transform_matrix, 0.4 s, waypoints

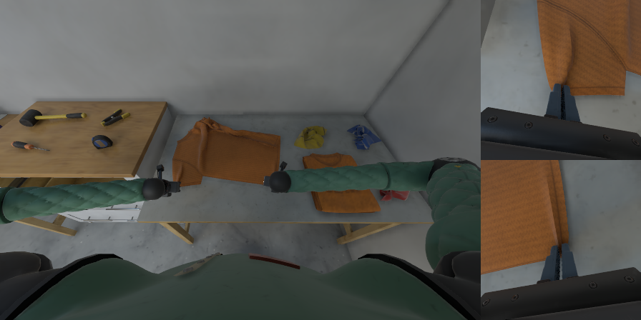R 536 -171 817, 45 -8 -89, -18 -98 0, 6. L 527 331 818, 53 -4 -85, -6 -100 0, 3. Base. Head 0 53. Camera 133 1 1554, 60 0 -80, 0 -100 0
right matrix: 0.874 -0.180 0.451 0.536 -0.160 -0.984 -0.082 -0.171 0.458 0.000 -0.889 0.817; gripper: 0.006
left matrix: 0.844 -0.060 0.532 0.527 -0.049 -0.998 -0.035 0.331 0.533 0.004 -0.846 0.818; gripper: 0.003
base: 0.000 0.000 0.000
head: 0.000 0.919

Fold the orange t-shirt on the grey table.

right matrix: 0.876 -0.179 0.448 0.536 -0.160 -0.984 -0.082 -0.171 0.455 0.000 -0.890 0.815; gripper: 0.000
left matrix: 0.848 -0.055 0.527 0.527 -0.046 -0.998 -0.031 0.332 0.528 0.002 -0.849 0.815; gripper: 0.001
head: -0.001 0.919
